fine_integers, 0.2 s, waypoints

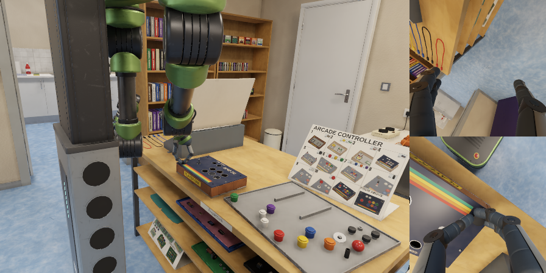R 363 294 874, 0 0 -100, -64 77 0, 8, tips 0 -15 143, 12 2 143, -12 17 146. L 165 595 941, 16 53 -83, -85 -36 -39, 126, tips 0 75 145, 12 -74 147, -12 -74 147. Base. Camera -241 -736 1366, 56 78 -29, 82 -57 4
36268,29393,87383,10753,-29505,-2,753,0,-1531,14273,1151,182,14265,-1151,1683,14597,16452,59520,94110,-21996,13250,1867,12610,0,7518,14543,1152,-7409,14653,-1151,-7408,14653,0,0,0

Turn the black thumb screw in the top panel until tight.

36599,29675,87476,10605,-29573,2,0,0,-1587,14266,1151,126,14273,-1151,1627,14603,16503,59527,94086,-21996,13257,1882,12610,0,7519,14543,1151,-7410,14652,-1152,-7410,14652,15,3,-4
